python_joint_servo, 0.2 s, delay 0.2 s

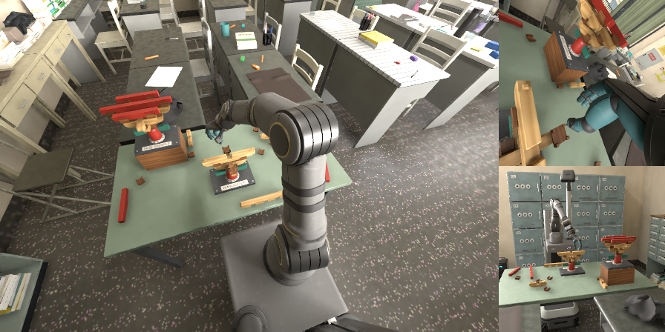R joints 7 21 17 104 26 22 -51, 542 116 222, 5 -3 -100, 81 58 2, 34, tips 13 16 104, 18 62 105, 4 63 105. Torso joints 584. Base. Head -17 55. Camera 9 138 766, 55 -17 -82, -30 -96 0
arm.servo_j([0.130, 0.374, 0.295, 1.818, 0.452, 0.387, -0.896])
arm.gripper.move(0.034)
arm.move_thumb(0.013, 0.016, 0.104)
arm.move_index(0.018, 0.062, 0.105)
arm.move_middle(0.004, 0.063, 0.105)
torso.move(0.584)
base.move(0.000, 0.000, 0.000)
head.move(-0.300, 0.958)

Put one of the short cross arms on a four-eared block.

arm.servo_j([0.226, 0.614, 0.463, 1.623, 0.437, 0.434, -1.263])
